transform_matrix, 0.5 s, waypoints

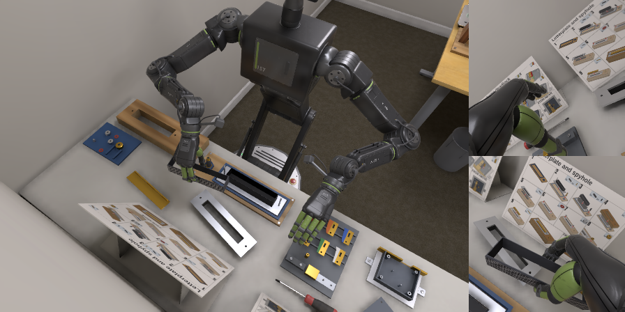R 529 -31 156, -4 24 -97, 99 16 0, 41, tips 15 18 124, 23 74 125, 6 74 125, -10 43 56, -22 41 51. L 513 341 152, 50 -3 -86, -86 8 -50, 96, tips 15 12 123, 21 -106 124, 4 -106 125, -13 -107 122, -28 -104 102. Base. Camera 905 329 1007, -48 -29 -83, -54 84 3
right matrix: -0.153 0.988 -0.039 0.529 0.959 0.158 0.236 -0.031 0.239 -0.002 -0.971 0.156; gripper: 0.041; thumb: 0.015 0.018 0.124; index: 0.023 0.074 0.125; middle: 0.006 0.074 0.125; ring: -0.010 0.043 0.056; little: -0.022 0.041 0.051
left matrix: -0.086 -0.860 0.503 0.513 -0.996 0.080 -0.034 0.341 -0.011 -0.504 -0.864 0.152; gripper: 0.096; thumb: 0.015 0.012 0.123; index: 0.021 -0.106 0.124; middle: 0.004 -0.106 0.125; ring: -0.013 -0.107 0.122; little: -0.028 -0.104 0.102
base: 0.000 0.000 0.000

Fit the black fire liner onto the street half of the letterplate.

right matrix: -0.288 0.955 -0.067 0.519 0.930 0.295 0.220 0.115 0.230 0.001 -0.973 0.155; gripper: 0.026; thumb: 0.016 0.036 0.120; index: 0.022 0.063 0.124; middle: 0.006 0.065 0.122; ring: -0.011 0.042 0.056; little: -0.021 0.041 0.052
left matrix: -0.086 -0.860 0.503 0.512 -0.996 0.081 -0.033 0.341 -0.012 -0.504 -0.864 0.152
